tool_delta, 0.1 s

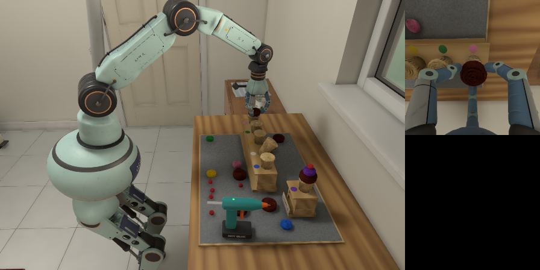R 211 575 1041, -1 100 -1, 51 1 86, 48, tips 0 -31 147, 29 17 146, -27 16 146. Base. Camera 1487, -2 56 83, 100 3 0

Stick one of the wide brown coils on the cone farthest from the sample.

R500500503500500500499t500499500i501501500m499501500 B500500500
